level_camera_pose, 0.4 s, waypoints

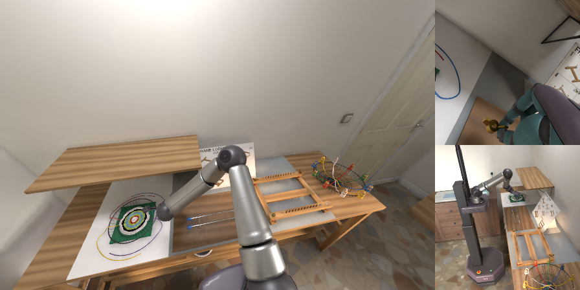R -231 762 443, 0 99 11, -6 -11 99, 0, tips 15 39 124, 17 52 126, 6 44 64, -10 41 58, -22 41 52. Base. Camera 888, 0 60 80, 100 0 0
R442691361500599511494489599000t500500500i500500500m500500500r500500500l500500500 B500500500

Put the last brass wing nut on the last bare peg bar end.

R443690361498599511488489599000t500507498i501492497
